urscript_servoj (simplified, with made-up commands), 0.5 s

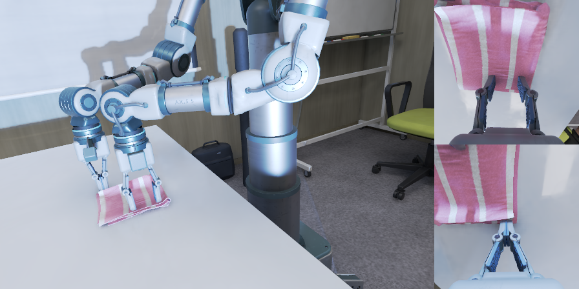R joints 24 4 -36 66 17 -84 -59, 461 -90 16, 1 1 -100, 100 -1 1, 0. L joints 11 -1 -33 80 5 -90 -58, 382 40 18, 0 0 -100, -100 0 0, 45. Torso joints 491. Base. Camera 435 599 334, -37 -86 -36, -90 43 -10
right: servoj([0.4244, 0.0757, -0.6220, 1.1567, 0.3024, -1.4620, -1.0356])
right: rq_move(255)
left: servoj([0.1969, -0.0198, -0.5744, 1.3969, 0.0887, -1.5714, -1.0059])
left: rq_move(137)
set_torso([0.491])
set_base([0.000, 0.000, 0.0000])

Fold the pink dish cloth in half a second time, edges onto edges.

right: servoj([0.4209, 0.0849, -0.6202, 1.1979, 0.3047, -1.4979, -1.0277])
left: servoj([0.1921, -0.0145, -0.5739, 1.4226, 0.0904, -1.5911, -1.0046])
set_base([0.000, 0.000, 0.0002])
